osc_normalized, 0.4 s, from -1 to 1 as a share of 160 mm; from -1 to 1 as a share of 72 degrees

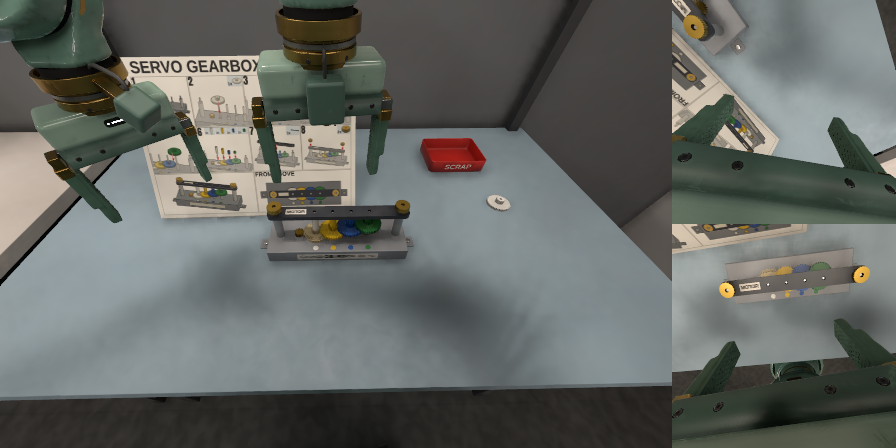R 479 -33 219, 0 0 -100, 0 -100 0, 110. L 510 189 181, 0 1 -100, -58 82 1, 110. Base. Head -8 49. Camera 217 -11 412, 65 -9 -75, -14 -99 0

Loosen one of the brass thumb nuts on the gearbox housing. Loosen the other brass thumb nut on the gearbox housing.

[0.001, -0.012, -0.007, 0.000, 0.000, -0.146, -0.27, 0.000, 0.000, 0.000, 0.000, 0.000, 0.000, -1.00, 0.000, 0.000, 0.000, 0.000, 0.000]
